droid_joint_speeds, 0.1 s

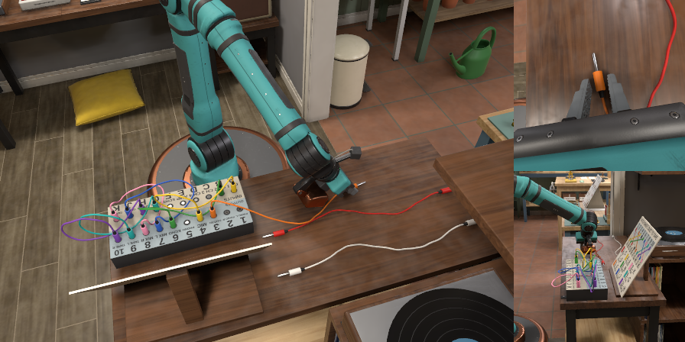R joints -40 -4 125 43 57 82, 386 443 816, -26 53 -81, 90 43 0, 26. Camera 1148 280 1726, -67 -7 -74, -5 100 -6

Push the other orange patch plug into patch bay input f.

[-0.01, 0.00, -0.01, -0.05, 0.00, 0.04, 1.00]
